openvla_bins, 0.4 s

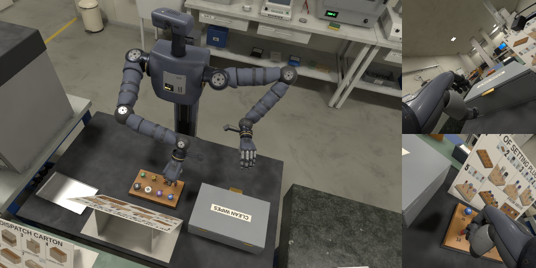R -128 240 1269, -6 64 77, -45 67 -59, 0, tips 21 44 80, 18 45 124, 6 44 75, -10 40 66, -22 39 60. L 200 151 1248, -9 99 8, 0 -8 100, 50, tips 15 -15 124, 21 -79 126, 4 -79 125, -12 -80 122, -27 -82 110. Base. Camera 2005, 6 -63 -77

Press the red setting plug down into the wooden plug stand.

128 130 131 128 128 128 0 128 128 128 128 128 128 128 128 128 128 128 128 128 128 128 128 128 128 128 128 128 131 128 128 128 128 128 128 128 128 128 128 128 128 128 128 128 128 128 128
